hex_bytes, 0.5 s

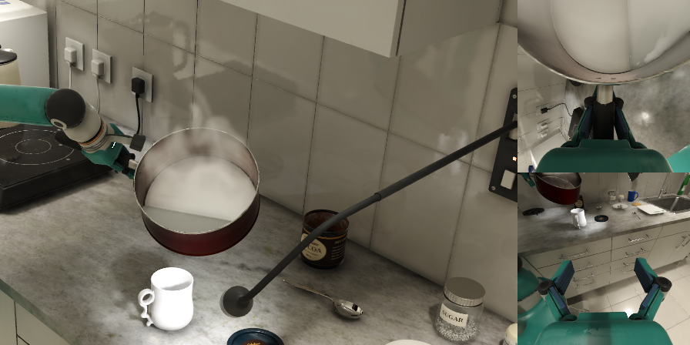R -450 854 977, 85 24 47, 48 -2 -88, 96. L -192 791 1532, 48 75 45, -28 62 -73, 4. Camera 1029, 4 45 89, 100 -8 0

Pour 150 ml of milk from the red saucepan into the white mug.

80080080080080080000083C8908549478A08B0FFF
